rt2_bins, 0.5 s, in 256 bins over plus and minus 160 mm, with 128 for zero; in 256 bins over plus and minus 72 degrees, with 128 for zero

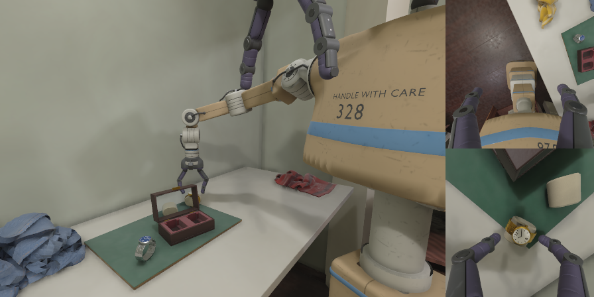R 244 -659 77, 1 1 -100, 91 -41 0, 66, tips 0 -42 146, 0 41 147. L 346 17 466, 0 0 -100, 0 -100 0, 126, tips 0 75 146, 0 -74 147. Base. Camera 532 256 428, -42 -89 -18, -90 43 0

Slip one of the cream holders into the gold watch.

0 129 129 119 127 128 218 120 128 128 128 128 128 128 128 128 128 128 128 128 0 128 128 128 128 128 128 128 128 128
